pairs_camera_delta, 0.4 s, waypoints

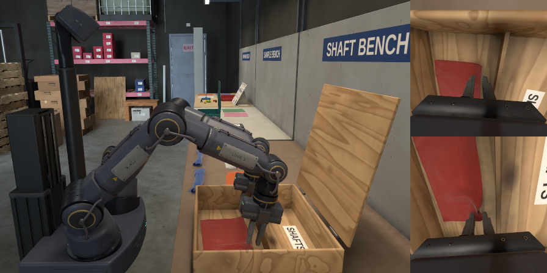R 142 301 934, -20 96 22, 98 19 5, 16. L 139 254 1126, -19 96 23, 98 18 5, 16. Base. Camera 1374, -1 -97 -23

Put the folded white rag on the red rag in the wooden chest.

R: position x=-33 y=-106 z=-26 rotation rx=+0.3 ry=+2.7 rz=-11.3 | L: position x=-33 y=-105 z=-26 rotation rx=+0.0 ry=+2.7 rz=-11.4 | base forward=+0 left=+0 turn_left=+0.0
